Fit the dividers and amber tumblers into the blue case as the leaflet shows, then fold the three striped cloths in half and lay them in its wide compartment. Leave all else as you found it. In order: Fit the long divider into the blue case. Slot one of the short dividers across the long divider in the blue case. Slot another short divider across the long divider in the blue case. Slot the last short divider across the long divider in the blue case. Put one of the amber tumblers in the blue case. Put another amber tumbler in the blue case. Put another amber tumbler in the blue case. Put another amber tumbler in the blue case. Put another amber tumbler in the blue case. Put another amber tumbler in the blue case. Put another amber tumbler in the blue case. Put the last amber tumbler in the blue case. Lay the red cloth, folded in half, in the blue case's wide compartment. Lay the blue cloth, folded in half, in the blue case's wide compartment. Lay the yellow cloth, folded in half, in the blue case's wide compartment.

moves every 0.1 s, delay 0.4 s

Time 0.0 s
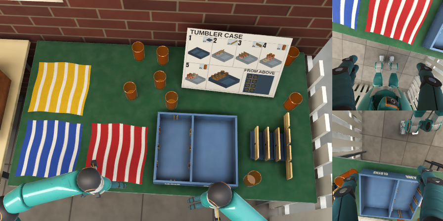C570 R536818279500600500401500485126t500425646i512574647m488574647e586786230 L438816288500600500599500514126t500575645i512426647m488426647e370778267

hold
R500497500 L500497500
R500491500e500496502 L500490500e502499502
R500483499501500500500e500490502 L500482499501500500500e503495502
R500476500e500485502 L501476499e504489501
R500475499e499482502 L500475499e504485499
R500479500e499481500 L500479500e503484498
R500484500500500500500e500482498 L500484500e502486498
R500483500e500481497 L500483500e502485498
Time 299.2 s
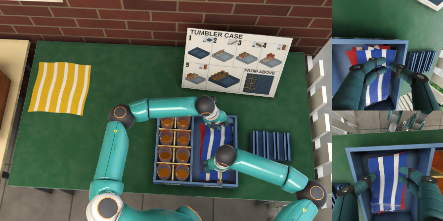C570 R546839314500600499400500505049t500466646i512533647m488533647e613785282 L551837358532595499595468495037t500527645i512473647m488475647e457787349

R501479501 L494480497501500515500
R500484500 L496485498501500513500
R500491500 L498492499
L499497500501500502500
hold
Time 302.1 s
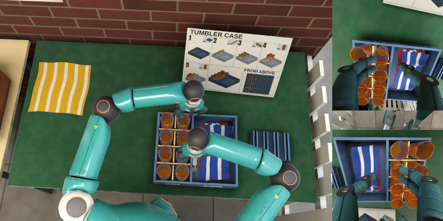C570 R517823324500600499400500499049t500466646i512533647m488533647e585775296 L513823365500600501600500501050t500534646i512468647m488467647e440772350

B496538513
B496538513
B496538513
B496538513
B496536513
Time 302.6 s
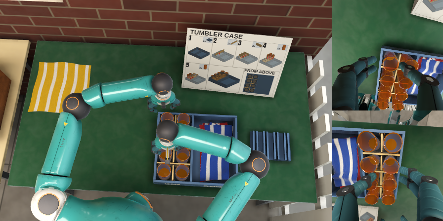C570 R492823330500600499400500494049t500466646i512533647m488533647e561775306 L487823372500600501600500506050t500534646i512468647m488467647e415772352

B496535512
B497533512
B497531511
B497529510
B497527509
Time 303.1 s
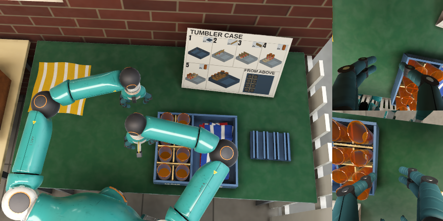C570 R465823335500600499401500489049t500466646i512533647m488533647e538775314 L458823377500600501599500511050t500534646i512468647m488467647e389772354

B498524508
B498521507
B498518506
B499514505
B499511504
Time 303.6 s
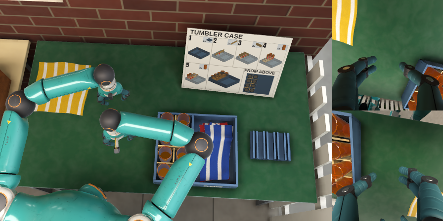C570 R448823338501600499401500485049t500466646i512533647m488533647e520775320 L439823379500600501599500514050t500534646i512468647m488467647e369772354

B499508503
hold
hold
B500501500
B500502501
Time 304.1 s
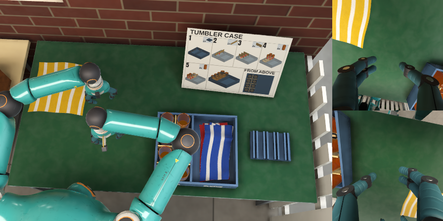C570 R439823339501600499401500484049t500466646i512533647m488533647e511775323 L429823380500600501599500516050t500534646i512468647m488467647e360772354

B500503501
B500504501
B499505502
B499505502
B499506502
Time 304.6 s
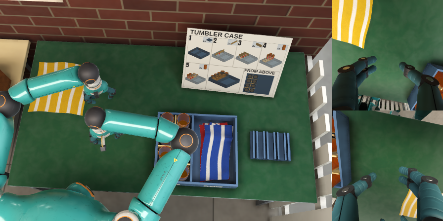C570 R438823340500600499401500483049t500466646i512533647m488533647e510775323 L428823380500600501599500516050t500534646i512468647m488467647e359772354

B500507502
B500508503
B499508503
B499509503
B499509503
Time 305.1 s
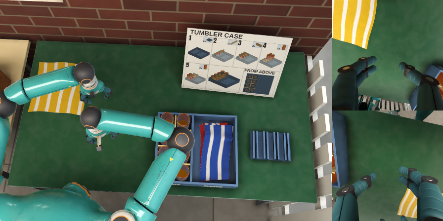C570 R434823340500600499402500483049t500466646i512533647m488533647e506775324 L424822381500600501599500517050t500534646i512468647m488467647e355772354

B499509503
B499510504
B499511504
B499511504
B499510503
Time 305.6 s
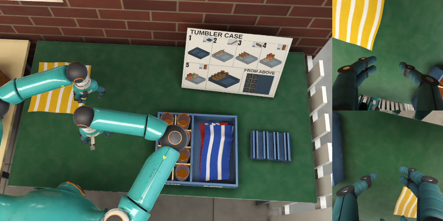C570 R428823341500600499402500482049t500466646i512533647m488533647e500775325 L418823381500600501598500518050t500534646i512468647m488467647e349772353

B499510503
B499510504
B499511504
B499511504
B499510503
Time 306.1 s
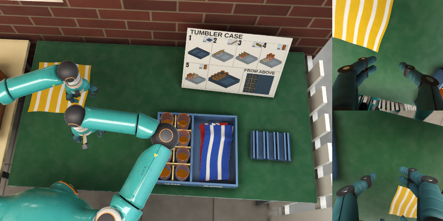C570 R421823341500600499402500480049t500466646i512533647m488533647e493775327 L410823382500600501598500520050t500534646i512468647m488467647e341772353

B499509503
B499509503
B499509503
B499508503
B500507503
